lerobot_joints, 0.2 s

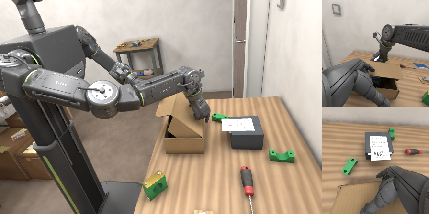R joints 66 6 -66 49 59 -76 83, 626 9 110, -29 55 -78, 67 -47 -58, 58, tips 13 -9 104, 13 86 105, 5 36 62, -8 34 55, -18 33 50. L joints 21 29 -53 135 -3 -76 104, 435 -2 188, 29 -68 -67, -93 -37 -3, 53, tips 13 5 105, 13 -84 106, 5 -37 62, -8 -34 56, -18 -33 50. Torso joints 822. Base. Camera 673 -723 589, -23 83 -50, 97 17 -16
{"right_j1.pos": 66.3, "right_j2.pos": 5.5, "right_j3.pos": -65.8, "right_j4.pos": 49.1, "right_j5.pos": 59.3, "right_j6.pos": -76.1, "right_j7.pos": 83.4, "right_grip.pos": 71, "right_thumb_x.pos": 12.7, "right_thumb_y.pos": -8.7, "right_thumb_z.pos": 103.7, "right_index_x.pos": 12.8, "right_index_y.pos": 86.4, "right_index_z.pos": 104.7, "right_middle_x.pos": 5.2, "right_middle_y.pos": 36.5, "right_middle_z.pos": 62.3, "right_ring_x.pos": -8.4, "right_ring_y.pos": 34.2, "right_ring_z.pos": 55.0, "right_little_x.pos": -18.1, "right_little_y.pos": 32.9, "right_little_z.pos": 49.9, "left_j1.pos": 21.1, "left_j2.pos": 29.1, "left_j3.pos": -53.3, "left_j4.pos": 134.9, "left_j5.pos": -3.2, "left_j6.pos": -75.5, "left_j7.pos": 104.0, "left_grip.pos": 65, "left_thumb_x.pos": 12.6, "left_thumb_y.pos": 5.2, "left_thumb_z.pos": 104.8, "left_index_x.pos": 12.6, "left_index_y.pos": -83.6, "left_index_z.pos": 105.5, "left_middle_x.pos": 5.5, "left_middle_y.pos": -36.7, "left_middle_z.pos": 62.4, "left_ring_x.pos": -8.2, "left_ring_y.pos": -34.0, "left_ring_z.pos": 55.7, "left_little_x.pos": -17.5, "left_little_y.pos": -33.2, "left_little_z.pos": 49.9, "t1.pos": 822.3, "forward.pos": 0.0, "left.pos": 0.0, "turn_left.pos": 0.0}

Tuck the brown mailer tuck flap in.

{"right_j1.pos": 66.0, "right_j2.pos": 5.8, "right_j3.pos": -66.0, "right_j4.pos": 49.9, "right_j5.pos": 58.8, "right_j6.pos": -75.7, "right_j7.pos": 83.8, "right_grip.pos": 53, "right_thumb_x.pos": 8.5, "right_thumb_y.pos": -3.6, "right_thumb_z.pos": 104.5, "right_index_x.pos": 12.8, "right_index_y.pos": 87.6, "right_index_z.pos": 104.7, "right_middle_x.pos": 5.2, "right_middle_y.pos": 36.5, "right_middle_z.pos": 62.4, "right_ring_x.pos": -8.5, "right_ring_y.pos": 34.2, "right_ring_z.pos": 54.3, "right_little_x.pos": -17.8, "right_little_y.pos": 32.9, "right_little_z.pos": 49.9, "left_j1.pos": 23.2, "left_j2.pos": 26.1, "left_j3.pos": -54.9, "left_j4.pos": 134.1, "left_j5.pos": -1.0, "left_j6.pos": -80.0, "left_j7.pos": 102.2, "left_grip.pos": 66, "left_thumb_x.pos": 12.6, "left_thumb_y.pos": 5.8, "left_thumb_z.pos": 104.5, "left_index_x.pos": 12.6, "left_index_y.pos": -83.7, "left_index_z.pos": 105.8, "left_middle_x.pos": 5.5, "left_middle_y.pos": -36.1, "left_middle_z.pos": 62.3, "left_ring_x.pos": -8.2, "left_ring_y.pos": -34.0, "left_ring_z.pos": 55.8, "left_little_x.pos": -17.3, "left_little_y.pos": -33.2, "left_little_z.pos": 50.0, "t1.pos": 822.1, "forward.pos": 0.1, "left.pos": 0.1, "turn_left.pos": 0.0}
